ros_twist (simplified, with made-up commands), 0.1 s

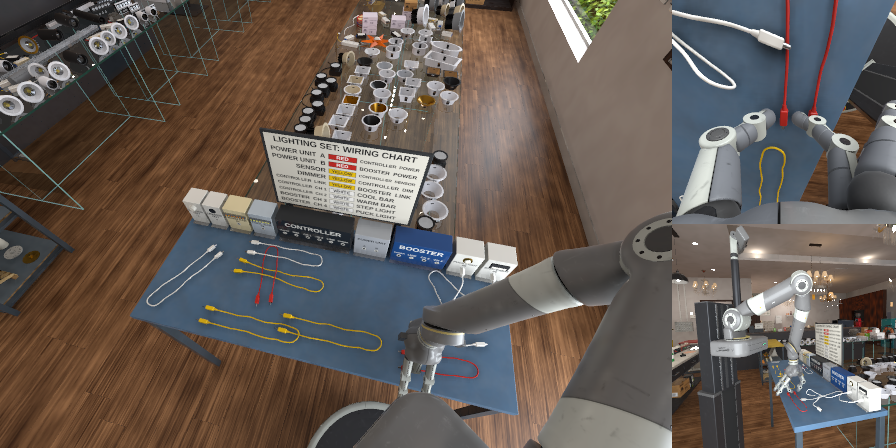R 298 227 34, -1 5 -100, -76 -65 -3, 22, tips 0 -24 176, 30 125 157, 0 21 178, -30 125 157. Base. Head 48 54. Camera -11 211 968, 39 44 -81, 75 -67 0

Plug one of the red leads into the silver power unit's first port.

twist: {linear: {x: -0.001, y: -0.003, z: -0.029}, angular: {x: 0.00, y: 0.00, z: 0.00}}
gripper: {position: 0.022}
thumb: {thumb_x: 0.000, thumb_y: 0.000, thumb_z: 0.000}
index: {index_x: 0.000, index_y: 0.000, index_z: 0.000}
middle: {middle_x: 0.000, middle_y: 0.000, middle_z: 0.000}
ring: {ring_x: 0.000, ring_y: 0.000, ring_z: 0.000}
cmd_vel: {linear: {x: 0.000, y: 0.000}, angular: {z: 0.00}}
head: {pan: 0.00, tilt: 0.00}
